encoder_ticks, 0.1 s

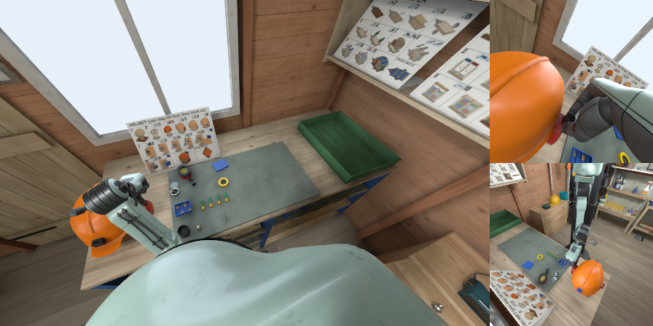R joints -19 18 128 -18 -111 26, 577 127 183, 4 9 -100, 96 -30 1, 3, tips 21 39 149, 22 69 150, 8 53 81, -13 50 72. Torso joints 586. Base. Head -36 52. Camera 91 -44 780, 50 -36 -78, -59 -81 0
1834,2256,3504,1838,788,2341,3,21,39,149,22,69,150,8,53,81,-13,50,72,586,0,0,2048,1640,2636

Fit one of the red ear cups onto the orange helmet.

1830,2257,3502,1832,784,2339,0,22,46,147,22,63,149,8,53,81,-13,50,72,586,0,0,2048,1642,2636
